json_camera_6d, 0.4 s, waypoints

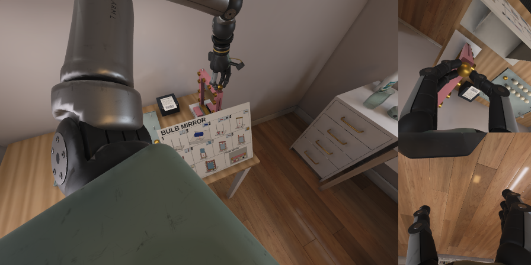R 263 923 700, 8 67 74, 73 -54 42, 126, tips 0 -79 143, 23 77 145, 0 78 144, -23 78 145. L 86 -216 689, 3 57 82, -60 67 -44, 19, tips 0 18 145, 23 -15 146, 0 -19 146, -23 -78 145. Base. Head 49 53. Camera 1486, 0 -60 -80
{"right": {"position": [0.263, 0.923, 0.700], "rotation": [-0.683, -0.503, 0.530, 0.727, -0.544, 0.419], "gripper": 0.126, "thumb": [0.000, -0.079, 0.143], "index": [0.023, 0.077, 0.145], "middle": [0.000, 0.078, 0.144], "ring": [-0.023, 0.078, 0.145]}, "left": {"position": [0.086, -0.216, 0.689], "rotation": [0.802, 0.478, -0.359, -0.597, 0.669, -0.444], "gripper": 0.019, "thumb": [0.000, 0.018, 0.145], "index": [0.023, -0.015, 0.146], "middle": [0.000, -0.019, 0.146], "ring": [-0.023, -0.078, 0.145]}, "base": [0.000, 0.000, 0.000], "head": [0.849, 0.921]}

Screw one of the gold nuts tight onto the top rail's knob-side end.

{"right": {"position": [0.263, 0.923, 0.700], "rotation": [-0.682, -0.502, 0.531, 0.727, -0.545, 0.418], "gripper": 0.126, "thumb": [0.000, -0.080, 0.143], "index": [0.023, 0.077, 0.145], "middle": [0.000, 0.078, 0.144], "ring": [-0.023, 0.078, 0.145]}, "left": {"position": [0.085, -0.214, 0.692], "rotation": [0.802, 0.477, -0.359, -0.597, 0.668, -0.444], "gripper": 0.003, "thumb": [0.000, 0.007, 0.141], "index": [0.023, -0.006, 0.143], "middle": [0.000, -0.008, 0.143], "ring": [-0.023, -0.078, 0.145]}, "base": [0.000, 0.000, 0.000], "head": [0.847, 0.921]}
